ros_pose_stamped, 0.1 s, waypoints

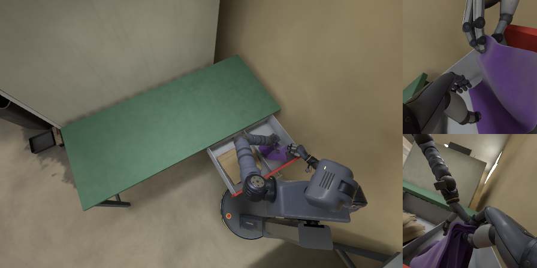R 441 -168 830, 37 65 -67, 59 39 71, 5, tips 17 37 125, 22 57 127, 4 57 125, -13 50 122, -28 51 109. L 510 -81 753, 5 -6 -100, -59 80 -8, 61, tips 15 -8 125, 21 -85 125, 4 -85 125, -13 -85 122, -28 -88 110. Base. Camera -49 484 2183, 38 2 -92, 8 -100 1
right_pose: {position: {x: 0.4414, y: -0.1677, z: 0.8302}, orientation: {x: 0.375, y: 0.832, z: 0.406, w: 0.039}}
right_gripper: {position: 0.0051}
right_thumb: {thumb_x: 0.0168, thumb_y: 0.0374, thumb_z: 0.1248}
right_index: {index_x: 0.0221, index_y: 0.0575, index_z: 0.1266}
right_middle: {middle_x: 0.0036, middle_y: 0.0575, middle_z: 0.1250}
right_ring: {ring_x: -0.0127, ring_y: 0.0496, ring_z: 0.1218}
right_little: {little_x: -0.0276, little_y: 0.0513, little_z: 0.1091}
left_pose: {position: {x: 0.5098, y: -0.0808, z: 0.7533}, orientation: {x: -0.312, y: 0.949, z: -0.035, w: 0.013}}
left_gripper: {position: 0.0614}
left_thumb: {thumb_x: 0.0147, thumb_y: -0.0085, thumb_z: 0.1248}
left_index: {index_x: 0.0210, index_y: -0.0849, index_z: 0.1255}
left_middle: {middle_x: 0.0039, middle_y: -0.0849, middle_z: 0.1251}
left_ring: {ring_x: -0.0127, ring_y: -0.0854, ring_z: 0.1217}
left_little: {little_x: -0.0279, little_y: -0.0882, little_z: 0.1095}
base: {forward: 0.0000, left: 0.0000, turn_left: 0.000}

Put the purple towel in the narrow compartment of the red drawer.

right_pose: {position: {x: 0.4420, y: -0.1676, z: 0.8305}, orientation: {x: 0.375, y: 0.832, z: 0.407, w: 0.039}}
right_gripper: {position: 0.0000}
right_thumb: {thumb_x: 0.0172, thumb_y: 0.0615, thumb_z: 0.1149}
right_index: {index_x: 0.0205, index_y: 0.0425, index_z: 0.1209}
right_middle: {middle_x: 0.0041, middle_y: 0.0508, middle_z: 0.1221}
right_little: {little_x: -0.0274, little_y: 0.0518, little_z: 0.1092}
left_pose: {position: {x: 0.5097, y: -0.0804, z: 0.7334}, orientation: {x: -0.318, y: 0.947, z: -0.039, w: 0.015}}
left_gripper: {position: 0.0618}
left_thumb: {thumb_x: 0.0148, thumb_y: -0.0095, thumb_z: 0.1248}
left_index: {index_x: 0.0210, index_y: -0.0851, index_z: 0.1255}
left_middle: {middle_x: 0.0040, middle_y: -0.0851, middle_z: 0.1252}
left_ring: {ring_x: -0.0126, ring_y: -0.0856, ring_z: 0.1217}
left_little: {little_x: -0.0277, little_y: -0.0877, little_z: 0.1095}
base: {forward: 0.0003, left: 0.0000, turn_left: 0.000}
